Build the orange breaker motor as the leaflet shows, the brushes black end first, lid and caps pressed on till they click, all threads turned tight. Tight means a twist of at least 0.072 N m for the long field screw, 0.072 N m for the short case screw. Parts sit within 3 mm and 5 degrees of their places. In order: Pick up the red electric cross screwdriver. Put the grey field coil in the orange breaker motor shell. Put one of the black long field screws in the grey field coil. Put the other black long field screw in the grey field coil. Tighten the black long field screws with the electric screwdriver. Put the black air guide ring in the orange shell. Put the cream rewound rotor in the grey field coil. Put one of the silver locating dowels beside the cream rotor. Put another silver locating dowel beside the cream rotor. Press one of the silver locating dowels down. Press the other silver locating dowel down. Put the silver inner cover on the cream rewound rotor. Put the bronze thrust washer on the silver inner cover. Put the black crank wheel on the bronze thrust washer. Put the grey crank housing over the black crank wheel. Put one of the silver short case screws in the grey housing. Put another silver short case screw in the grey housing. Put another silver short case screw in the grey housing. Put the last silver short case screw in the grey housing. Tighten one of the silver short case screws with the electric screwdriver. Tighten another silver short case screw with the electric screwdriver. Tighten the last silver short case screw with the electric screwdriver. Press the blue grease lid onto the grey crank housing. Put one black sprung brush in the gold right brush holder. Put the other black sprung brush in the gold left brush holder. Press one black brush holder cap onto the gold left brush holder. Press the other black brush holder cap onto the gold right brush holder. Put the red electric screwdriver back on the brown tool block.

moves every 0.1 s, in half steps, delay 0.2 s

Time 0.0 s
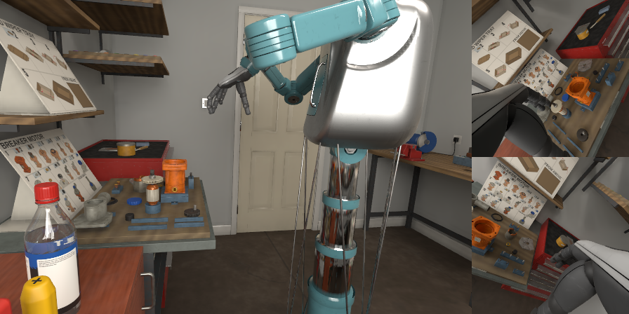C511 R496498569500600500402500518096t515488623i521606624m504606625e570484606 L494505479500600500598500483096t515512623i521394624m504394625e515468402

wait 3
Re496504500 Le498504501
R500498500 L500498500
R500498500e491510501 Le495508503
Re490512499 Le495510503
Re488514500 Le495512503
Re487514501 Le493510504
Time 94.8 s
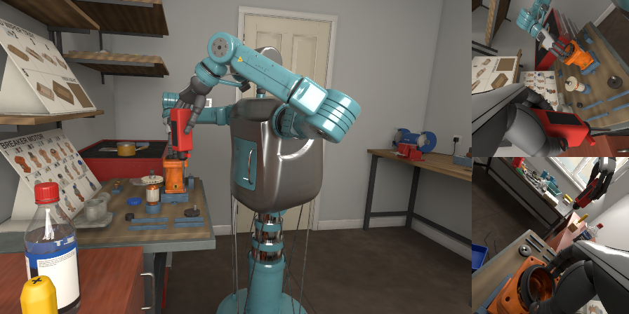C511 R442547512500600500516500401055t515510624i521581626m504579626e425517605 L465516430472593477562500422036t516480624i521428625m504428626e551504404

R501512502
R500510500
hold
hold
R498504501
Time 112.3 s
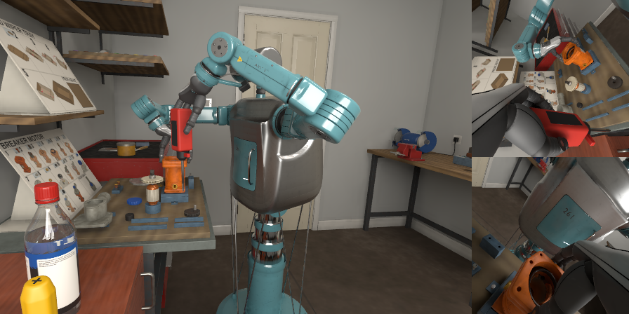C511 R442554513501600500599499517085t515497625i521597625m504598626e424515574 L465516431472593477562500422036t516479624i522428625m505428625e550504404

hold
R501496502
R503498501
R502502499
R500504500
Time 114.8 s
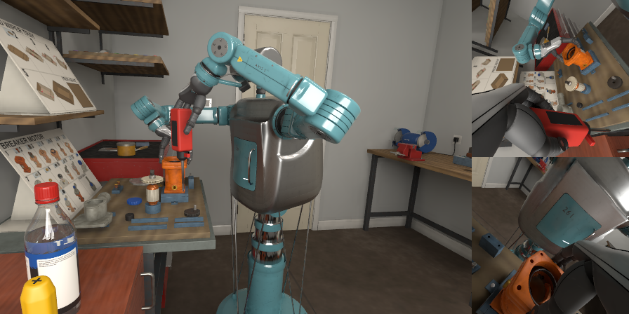C511 R442554512501600500599499517085t516497625i521597625m504598626e424516573 L465516431472593477562500422036t516479624i522428625m505428625e550504404

hold
R503494501
R503492501
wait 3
Lt504473492m499507498
R499494503
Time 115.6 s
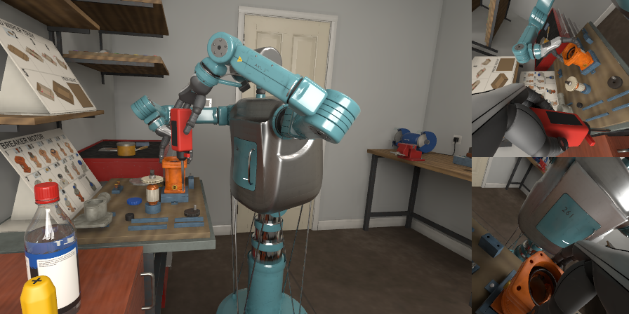C511 R442554512501600500599499517085t516497625i521597625m504598626e424516573 L465516431472593477562500422036t516479624i522428625m505428625e550504404

R500496504497500499500
hold
R500498504497500499500
R499500503497500499500
R501502502 Lt501473492
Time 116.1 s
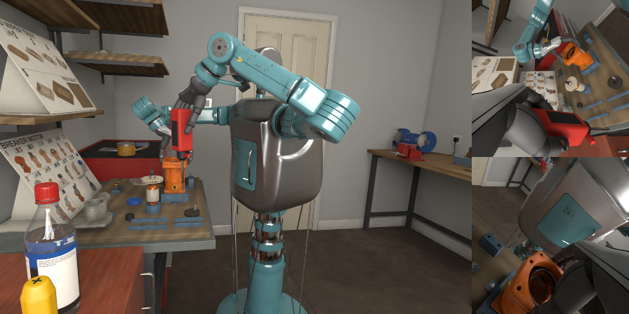C511 R442554513501600499599499517085t516497625i521597625m504598626e424516574 L465516431472593477562500422036t518479624i522428625m504429625e551504404

R501502502
R501502502
R501502502
hold
hold
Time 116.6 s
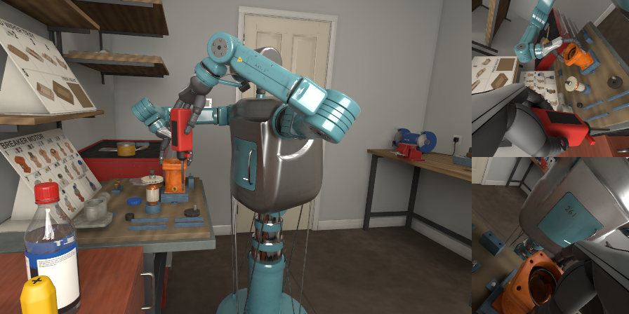C511 R442556513501600498599499517085t516497625i521597625m504598626e424517575 L465516431472593477562500422036t517479624i522428625m504429625e551504404

hold
R502496499t500521501i499484501m500493500
Rt499500500i500499500m500499500
R500496500t500499500i500501500m500501500
Rt500499500i500502500m500502500 Lt500473492
Rt500499500i500502500m500503500
Rt500499500i500502500m500503500
Rt500494499i500506499m500506500
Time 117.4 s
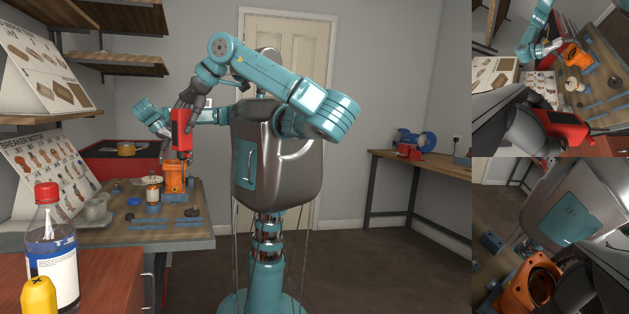C511 R442556513502600498599499517091t516494624i522600625m504600626e424517575 L465516431472593477562500422036t516479624i522428625m504428625e551504404

hold
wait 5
Rt499500500
hold
hold
hold
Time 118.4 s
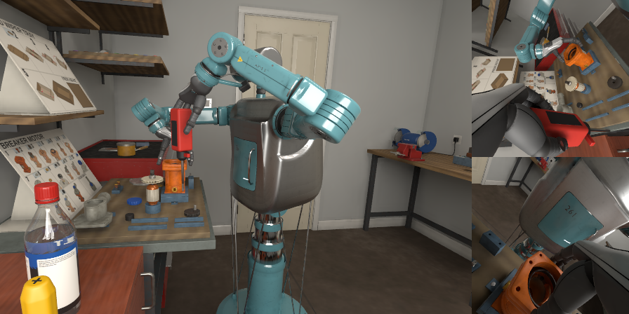C511 R442556513502600498599499517096t515488623i522606624m504606626e424517575 L465516431472593477562500422036t516479624i522428625m504428625e551504404

hold
R500492500
R501476502
R501460502
R500450500
R502458499
R500478500
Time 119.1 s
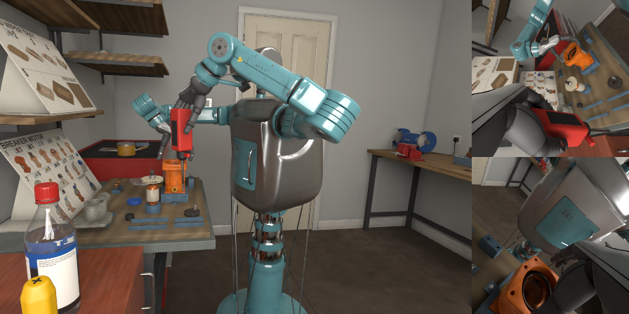C511 R442549513501600498599499517096t515488623i522606624m504606626e424514574 L465516431472593477562500422036t516479624i522428625m504428625e551504404

R500494500e500490500
hold
hold
hold
hold
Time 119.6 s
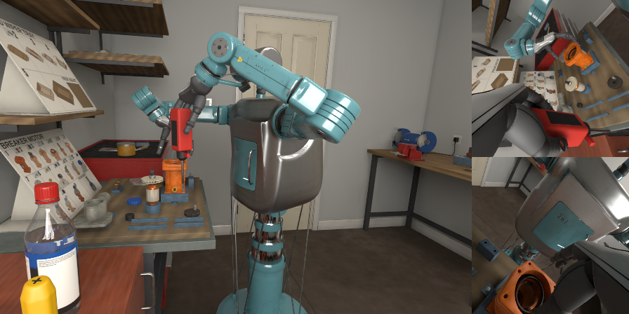C511 R442546513501600498599499517096t515488623i522606624m504606626e424512574 L465516431472593477562500422036t516479624i522428625m504428625e551504404

hold
R500504500
hold
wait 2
R490504473500512500500t500504501i499492501m500496499
R481508443500524500500
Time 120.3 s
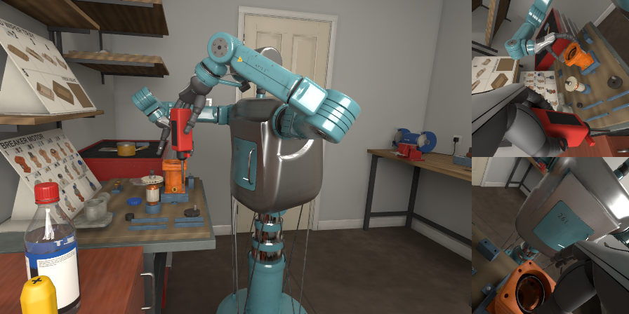C511 R442547513502600498599499517096t515488623i522606624m504606626e424512574 L465516431472593477562500422036t516479624i522428625m504428625e551504404

R476510423503532501500t500504501i500494501m500496500
R473510415503534501500t500504501m500499500
R475510417501534502500t500511502i500495501m500497501
R475508421499534503500t500503500i500499500m500498500
R477506429499530503500t500506501i500496501m500497500
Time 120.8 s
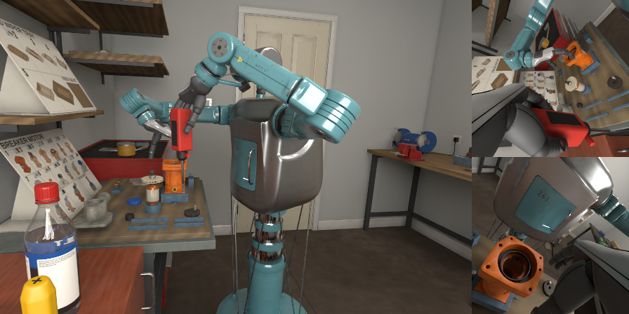C511 R436549494501600500599499490090t515495625i521598626m504601625e428512560 L465516431472593477562500422036t516479624i522428625m504428625e550504404

R480506437499526503500t500514501i500491501m500494500
R483506449501522502500t500497500i500502500m500499500e526488458
R487504461500518500500t500494499i500505499e521484466
R492502476
hold
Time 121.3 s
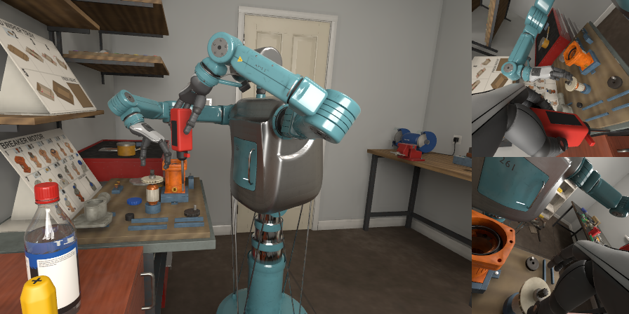C511 R431551479501600500595500467082t515499626i521596626m504597625e435510547 L465516431472593477562500422036t516479624i522428625m504428625e550504404

hold
hold
R500518500
R500536500
R501544502
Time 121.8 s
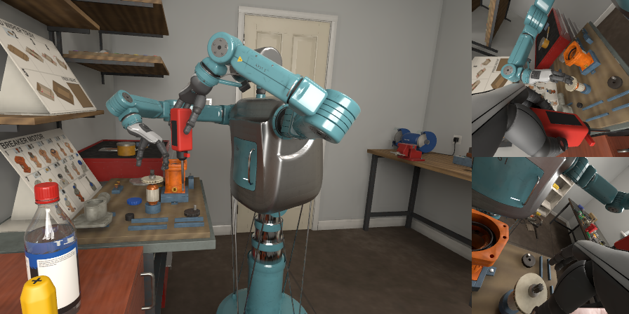C511 R431552477500600500594500467088t515495625i521599625m504598625e435510545 L465516431472593477562500422036t516479624i522428625m504428625e550504404

R500538500
R502532499
R502524499
hold
hold
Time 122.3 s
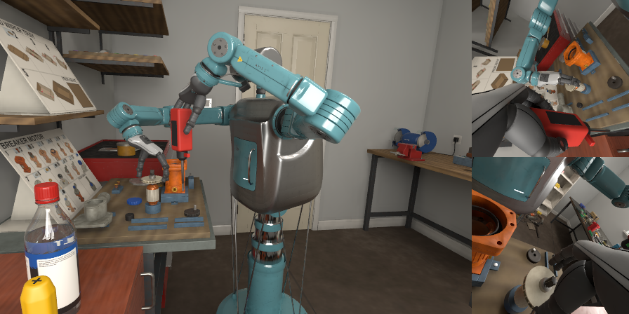C511 R431562477500600500594500467088t515495625i521599625m504598625e435516546 L465516431472593477562500422036t516479624i522428625m504428625e551504404

hold
R500500500
hold
Rt500505500i500495500m500495500
Rt500510500i500489500m500489500
Rt500511500i500488500m500488500
Rt500510500i500489500m500488500
Rt500510500i500489500m500488500
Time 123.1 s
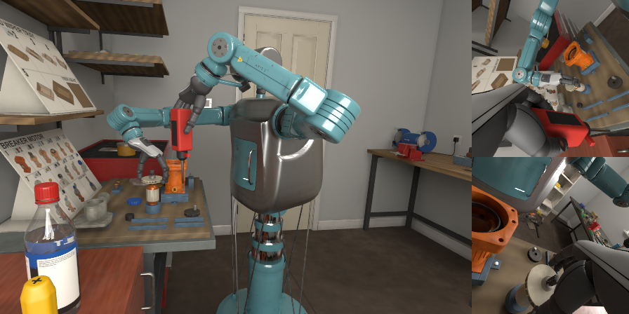C511 R431562477500600500594500467075t515502625i521591626m504591625e435516546 L465516431472593477562500422036t516479624i522428625m504428625e550504404

Rt500498500i500500499m500495500
Rt500514500i500493500m500497499
Rt501530496i499484498m500494498
Rt503543492i499476497m500489497
Rt503540492i499475496
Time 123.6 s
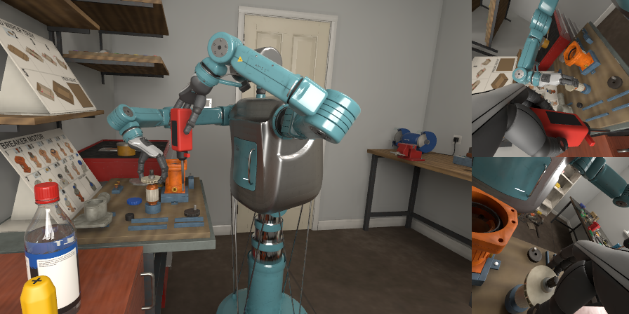C511 R431562477500600500594500467064t515506625i521585625m504584626e435516546 L465516431472593477562500422036t516479624i522428625m504428625e550504404

R501492502t503540491i499472495m501484497
R500478500
R500460500
R503444501
R504428507e497460511
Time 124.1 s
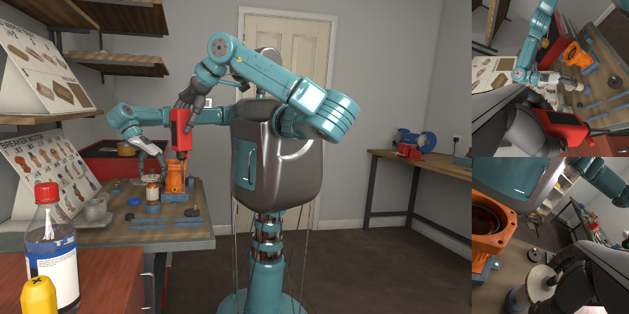C511 R431559477500600500594500466061t515508625i522585625m504584625e435514546 L464516430472593477562500422036t516479624i522428625m504428625e550504404

R507414519e489454523
R510406531e485452537
R513396537e488450538
R517396546500502500500e484452543
R522408562e478458563
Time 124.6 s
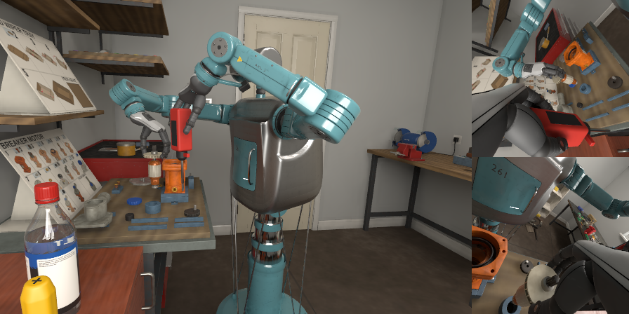C511 R433537483500600500594500466061t515508625i522585625m504584625e432502552 L464516431472593477562500422036t516479624i522428625m504428625e551504404

R524432581e472470581
R529460597e470492601
R532484598e474508603
R531500589e482510593
R522512562
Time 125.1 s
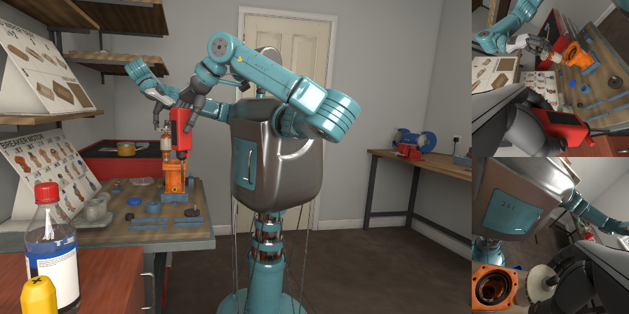C511 R440522505499600499594500466061t515508625i522585625m504584625e425497575 L465516431472593477562500422036t516479624i522428625m504428625e551504404

R511532529
R501536506
hold
R500502500
hold
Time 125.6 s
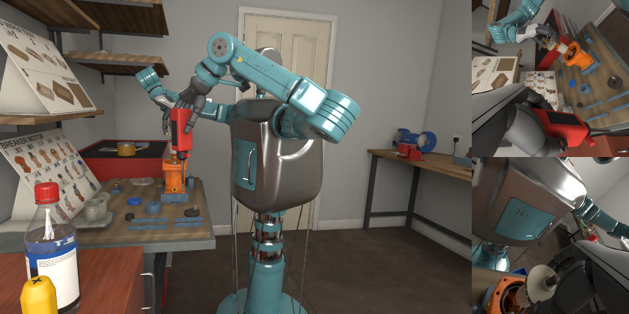C511 R442528513500600500594500466061t515508625i522585625m504584625e423501584 L464516430472593477562500422036t516479624i522428625m504428625e550504404

hold
R502516499
R502536499
R502546499
R500546500
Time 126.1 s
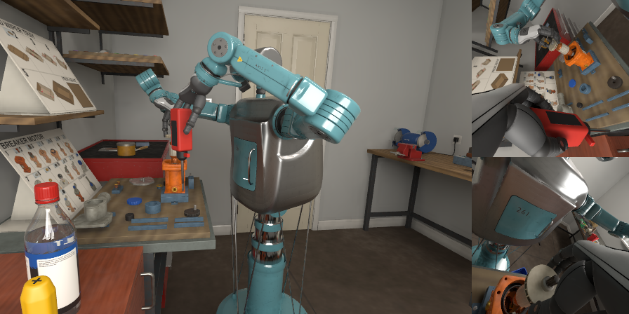C511 R443532513500600500594500466061t515508625i522585625m504584625e423504585 L465516431472593477562500422036t516479624i522428625m504428625e550504404

R502544499e499518510
R502544499
R501544502
R501544502
R500536500
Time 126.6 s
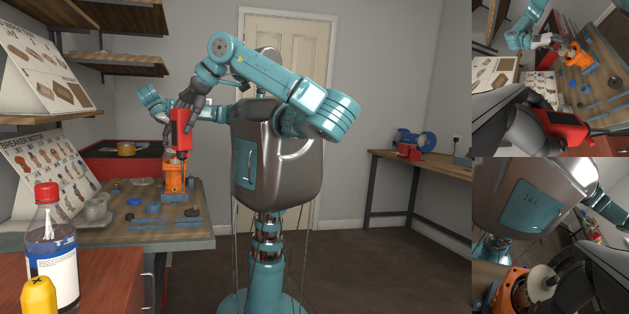C511 R443545512500600500594500466061t515508625i522585625m504584625e423510586 L465516431472593477562500422036t516479624i522428625m504428625e551504404

R500526500
R500512500
hold
hold
R503500501t501531495i498479498m501489498
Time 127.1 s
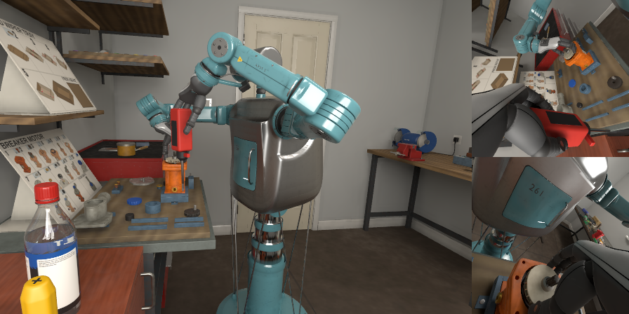C511 R442552512500600500594500466061t515508625i522585625m504584625e422514587 L465516431472593477562500422036t516479624i522428625m504428625e551504404

Rt500511500i499493500m500496500
Rt500499500i500501500m500501500
Rt500499500i500501500m500502500
Rt500499500i500502500m500503500
Rt500496500i500504500m500504500
Rt500493500i500509500m500509500
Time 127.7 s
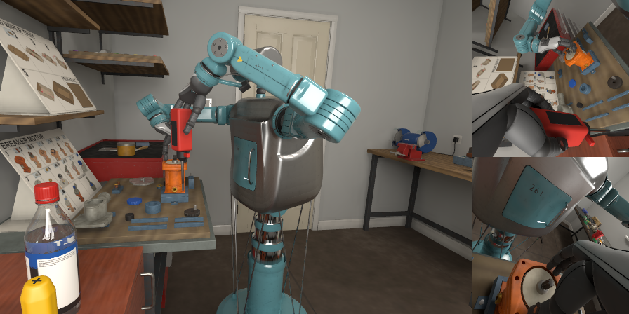C511 R443552512500600500594500466065t515506625i522586625m504586625e422514587 L465516431472593477562500422036t516479624i522428625m504428625e551504404

Ri500507500m500507500
hold
hold
R500498500
R500486500t500501500m501500500
R500474500i499500500
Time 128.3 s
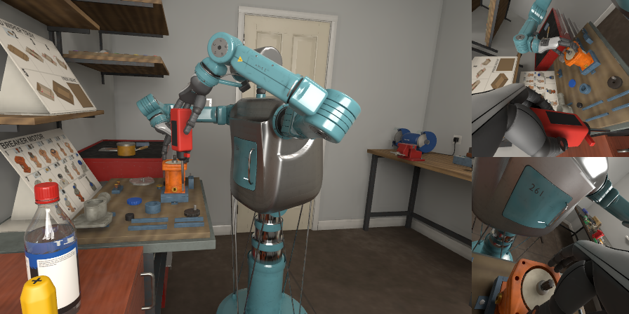C511 R443552512500600500594500466080t515499625i522594625m503594625e422514587 L465516431472593477562500422036t516479624i522428625m504428625e551504404

R500464500
R500462500e501474497
R500474500
hold
hold
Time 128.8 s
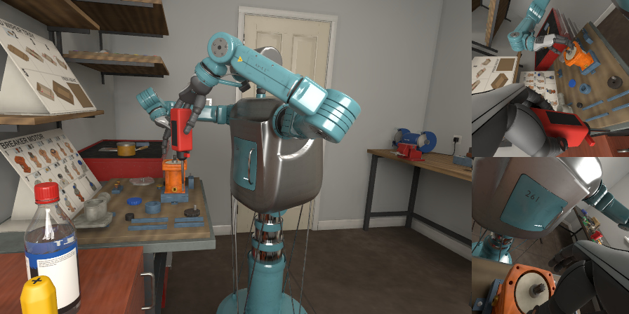C511 R443545512500600500594500466079t515500625i521594625m504594625e423509586 L465516431472593477562500422036t516479624i522428625m504428625e551504404

hold
Ri500501500m500499500
Rt500497500i499504500m500488499
Rt500493500i497508500m500462481
Rt500490499i495510499m501454462
Rt500491498m502466456
Ri497503499m502485470
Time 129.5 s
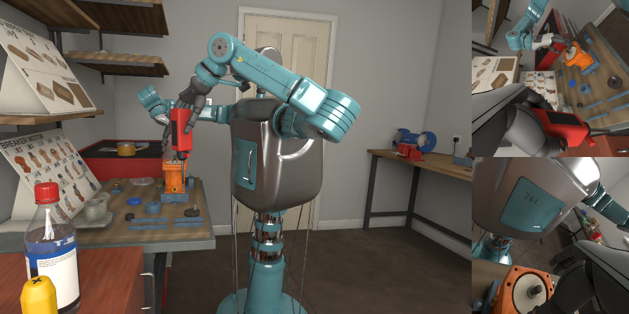C511 R443544512500600500594500466074t515495625i519601625m504568617e423509586 L465516431472593477562500422036t516479624i522428625m504428625e551504404

hold
Rm500498493
hold
Rm500500496
R502508518t500511501i500495501
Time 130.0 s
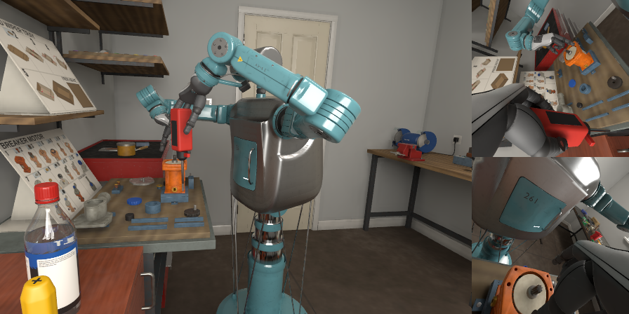C511 R443544512500600500594500466071t515488623i515605624m506544577e423509586 L465516431472593477562500422036t516479624i522428625m504428625e551504404

R502522546t500516502i500490502
R504534571t500516501i500485501
R504540587t500513500i500486500
R506544593t500511500i500489500
R506546593t500513500i500489500e524518596
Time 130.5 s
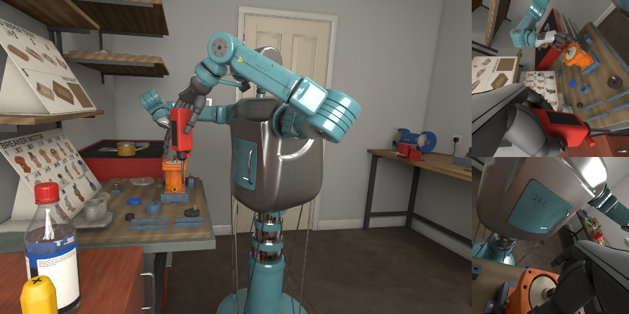C511 R443550523500600500594500466050t515503625i515593626m506544574e424514600 L465516431472593477562500422036t516479624i522428625m504428625e551504404

R507546592t500513500i500487500e530512590
R506544593t500511500i500488500
R506544593t500509500i500488500
R506546593t500508500i500488500
R505546591t500509500i500493500
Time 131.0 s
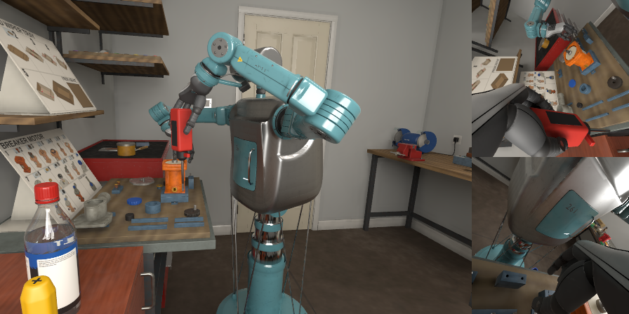C511 R445562548500600499594500466023t515520624i515575625m506544574e432518625 L465516431472593477562500422036t516479624i522428625m504428625e551504404

R505544588t500503500i500494500
R506540581t500504500
R505536572t500504499i500494499
R503530562t501516496i502484495m500500497
R503524550t500503499i500496499m499500500
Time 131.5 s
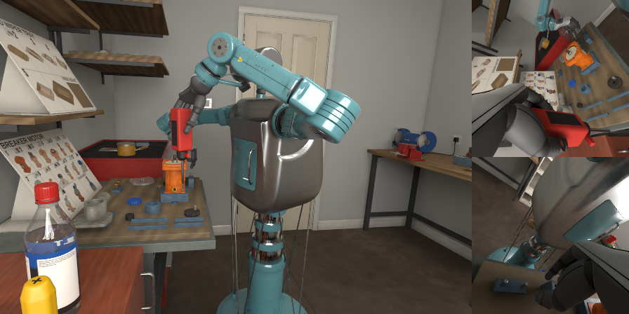C511 R446573571500600499594500466010t515528625i515564626m506544574e447519643 L465516431472593477562500422036t516479624i522428625m504428625e551504404

R502516534t500498501i500504501m500500501
hold
R499502503i499506501
hold
hold
